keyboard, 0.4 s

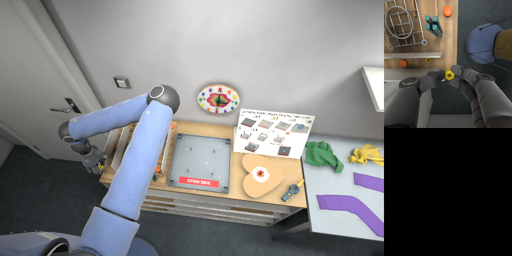R -503 1148 465, 0 100 1, -20 0 -98, 8, tips 0 -16 176, 15 15 178, -15 13 178. Base. Camera 1312, 0 85 53, 100 0 0

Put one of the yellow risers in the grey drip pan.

> d70 r33 w17 x8
